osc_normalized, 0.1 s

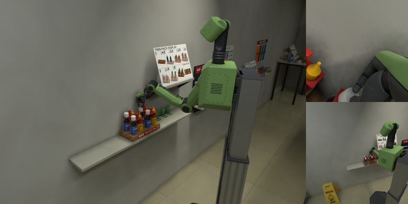R 570 -325 195, 2 -12 -99, 92 -39 6, 0, tips 13 35 124, 16 58 126, 6 44 74, -10 40 66. Base. Camera 81 1209 844, 23 -90 -36, -97 -25 2

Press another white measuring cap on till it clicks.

[0.002, -0.001, 0.004, 0.000, 0.000, 0.000, 1.00, 0.000, 0.000, 0.000, 0.000, 0.000, 0.000, 0.000, 0.000, 0.000, 0.000, 0.000, 0.000, 0.000, 0.000, 0.000]
